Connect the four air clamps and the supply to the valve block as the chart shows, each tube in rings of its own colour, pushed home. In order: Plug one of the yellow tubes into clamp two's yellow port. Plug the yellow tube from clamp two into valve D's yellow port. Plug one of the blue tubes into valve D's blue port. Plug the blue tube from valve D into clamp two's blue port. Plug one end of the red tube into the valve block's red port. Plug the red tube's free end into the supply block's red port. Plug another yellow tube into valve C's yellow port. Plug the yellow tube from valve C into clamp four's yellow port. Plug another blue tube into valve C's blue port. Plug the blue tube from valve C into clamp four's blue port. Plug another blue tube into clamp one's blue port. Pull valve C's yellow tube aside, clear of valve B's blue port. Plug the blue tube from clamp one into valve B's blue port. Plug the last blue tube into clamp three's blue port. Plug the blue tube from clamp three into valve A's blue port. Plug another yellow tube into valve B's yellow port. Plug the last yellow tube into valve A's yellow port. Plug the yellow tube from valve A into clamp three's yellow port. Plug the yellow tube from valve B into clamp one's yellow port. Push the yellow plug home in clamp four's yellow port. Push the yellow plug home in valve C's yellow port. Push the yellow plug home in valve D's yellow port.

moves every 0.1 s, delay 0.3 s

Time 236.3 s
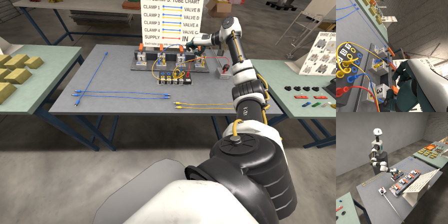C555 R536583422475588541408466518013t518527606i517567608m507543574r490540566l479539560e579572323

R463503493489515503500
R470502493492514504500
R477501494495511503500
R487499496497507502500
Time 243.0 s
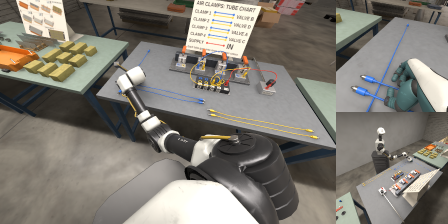C555 R445625393451586511522500598006t518531606i518562608m507543574r490540566l479539560e498612296

Rt499504500i500495500
Rt500504500i501495500
Rt500504500i501495500
Ri501496499
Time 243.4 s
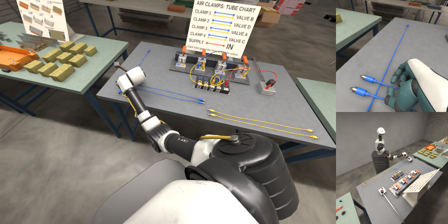C555 R445625393450586511522500598001t518533606i519555608m507543574r490540566l479539560e498612296

Rt499503500i500496499
R500498499t499504500
R500495500t499500499i500498499
R502491503500501500500t500509495i502492494m500500498r500500498l500501499
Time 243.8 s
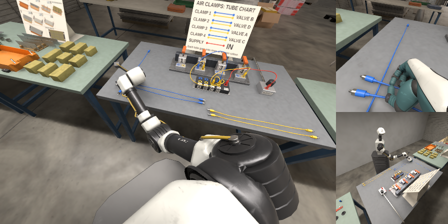C555 R445625393451586511522500598000t518536606i520551608m507543574r490540566l479539560e498612296

R503488507500502500500t502516490i504485489m500500497r500500497l501500497
R505489512500504500500i503486490m500500497r500500497
R506492515500505500500t500510495i502490494m500500497r500500497l501501497
R506496517501505500500i502491494m500500497r500500497l501500497
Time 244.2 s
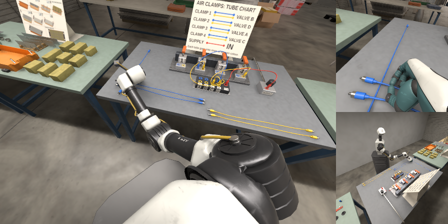C555 R446623394451586511523500597000t518537606i519551608m507543573r490540565l479539559e498612297

R506500518501505500500m500500497r500500497
R506503516500505500500m500500497r500500497l500500498
R505506512500504500500m500500497r500501497l500500498
R503506508501503500500m500500497
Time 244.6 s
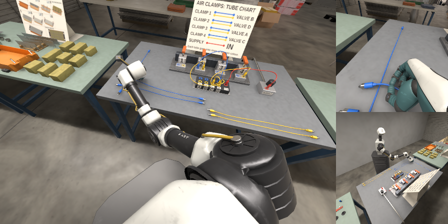C555 R448621401452586515529500596000t518537607i519550608m507544569r490540561l479539555e498609302

R502505503m500500497r500501498l500501498
R501502500
Rm500501498r499501499
Rr499501499l500501499
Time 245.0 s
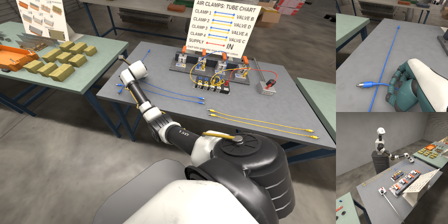C555 R450624406452586517534500594000t518537607i519550608m507544565r491540558l479539553e499606305

hold
Rt500511494i502490493r500501499l500501499
Ri503489492r500502499
Rt501514492i503488491
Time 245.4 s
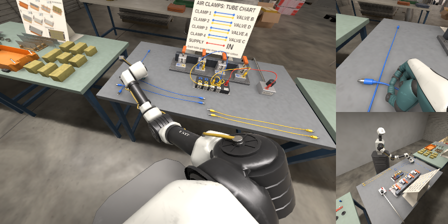C555 R450625407452586518534500594000t518537607i519550608m507545563r490541557l478541551e499607305

Rt501516491i503486490
Rt501516490i503485489
Rt502518488i504484487
Rt502520487i504482485
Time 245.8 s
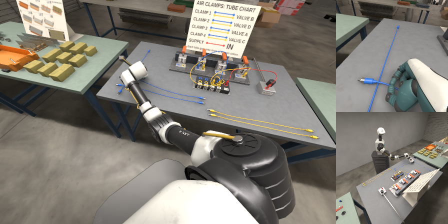C555 R450625407452586518534500594000t518537607i519550608m507545563r490543556l478542551e499606305

hold
hold
Rt502519487i504483486
Rt501511494i502492492m500500503r500498502l500500502
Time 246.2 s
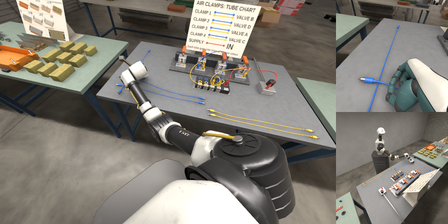C555 R450625407452586518534500594000t518538606i519550608m507545563r490543556l478542551e499607305

Rt499498498i499507498m500498507r500499503l501499503
Rt499490500i498516500m499499507r500499506l500499506
Rt499488501i498516500r500499505l500499504
Rt499488502i498512501m500500502
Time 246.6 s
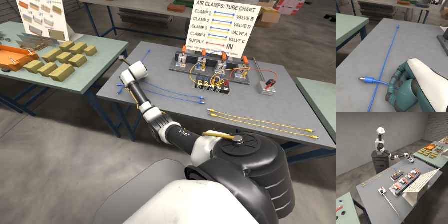C555 R450625407452586517534500594000t518538606i519551608m507544565r490542557l478541552e499607305

Rt499492501i499507501m500500502r500500502l500500502
R499499499m500500504r500500502
R500498499t499499500i500501500r500499503l501499503
R502494498t500506499i501494499m500501500r500499501l501499501
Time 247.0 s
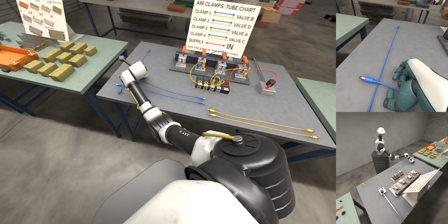C555 R450625407452586518534500594014t518527606i517567607m506543571r490541562l478540556e499607305

R504490497t501513496i502489496m500500497r500500498l501500498
R506484496t501516495i502486494
R507480496t500497502i499503502m500499500r500500499l501500500
R507477496t499492503m500500502r500500502l500499503
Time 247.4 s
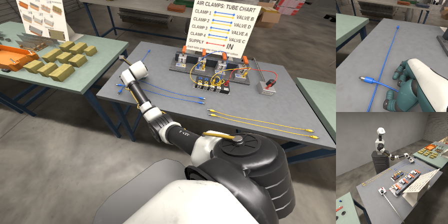C555 R450624406452586517534500594013t517527606i518566607m506544573r490540565l479539559e500607305

R504478497499498499500
R498486499499493499500m500501502r500500502
R493494501499489500500r500500502
R491498503500487500500
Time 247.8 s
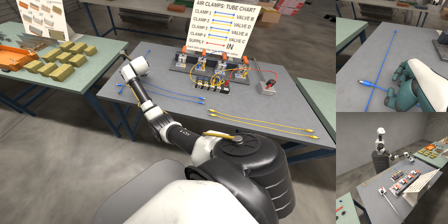C555 R453617405452586517534500594010t517530606i517565608m506543573r490540564l479539559e500607305

R490498504501487500500
R492498504501488501500
R494498503501491501500
hold
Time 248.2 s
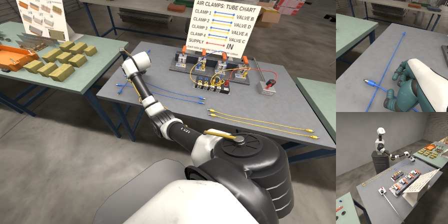C555 R450615406451587509519500598013t517528606i517567608m506544574r490540566l479539560e501604309

R498499499500498500500
hold
hold
R492500500500504500500
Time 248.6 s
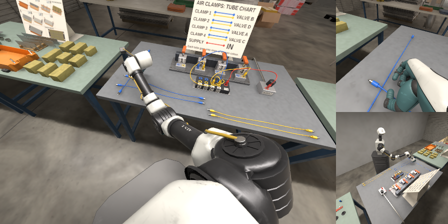C555 R448615407450586505508499600013t517528606i517567608m506544574r490540566l479539560e502602311

R483504501500509500500
R476507501500511500500
R476510501500512500500
R481514500500509500500
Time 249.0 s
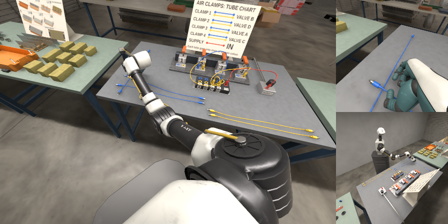C555 R446616408450586506511500599013t517528606i517567608m506544574r490540566l479539560e501602311

R488517499501505500500t501505501i501495500
R495515499501502500500
R499510499t500504500i500495500
R500504499i501495500
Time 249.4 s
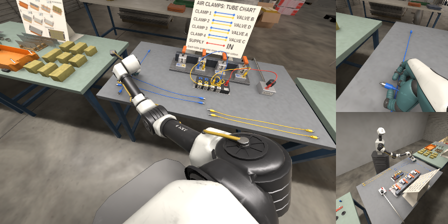C555 R437621409451586512525501597013t517528606i517567608m506544574r490540566l479539560e493597309

Rt500501500i501495500
R500502498t500501500i501495500
Rt500499500i500499500
Rt500507497i501492496m500500499r500500498l500500499
